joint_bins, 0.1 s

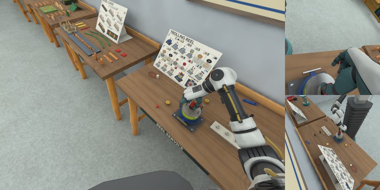R joints 17 38 100 75 -98 -59, 431 -320 987, 0 0 -100, 25 97 0, 33, tips 21 14 124, 15 80 126, 7 44 74, -10 40 66, -22 39 59. Torso joints 456. Base. Camera 66 -20 1555, 65 -11 -76, -18 -98 0

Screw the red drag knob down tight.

132 124 124 124 125 127 71 128 128 128 128 128 128 128 128 128 128 128 128 128 128 128 128 128 128 128
